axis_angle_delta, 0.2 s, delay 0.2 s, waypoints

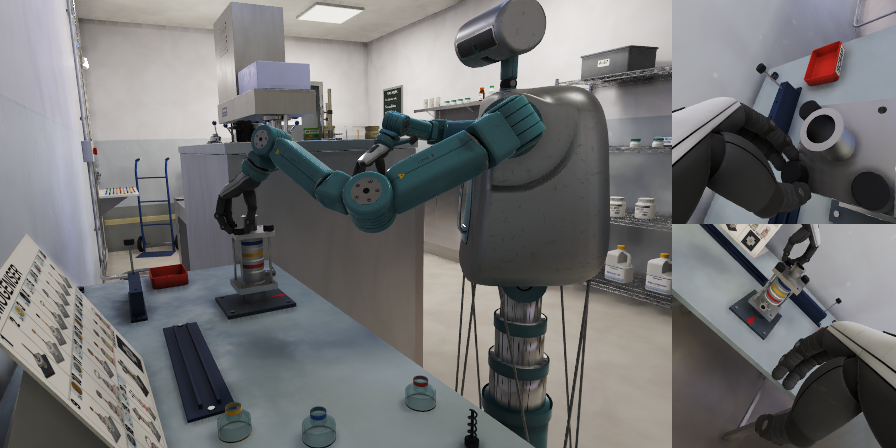R 420 -128 258, 0 0 -100, 70 71 0, 38, tips 14 20 124, 24 73 125, 7 73 125. L 642 260 207, 0 0 -100, -100 -2 0, 24, tips 16 -27 124, 24 -66 125, 6 -67 125. Base. Camera 90 1162 393, 32 -93 -18, -95 -32 -3

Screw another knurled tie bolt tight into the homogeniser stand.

right position: 0.0 -0.1 0.0; thumb: -0.1 0.1 0.0; middle: 0.0 0.0 0.0
left position: -0.1 -0.2 0.0; rotation: 0.00 -0.01 1.00 29.6; gripper: 1.4; thumb: -0.1 -1.0 -0.2; index: -0.1 0.7 -0.1; middle: 0.0 0.4 -0.1
base: 0.0 0.0 0.0
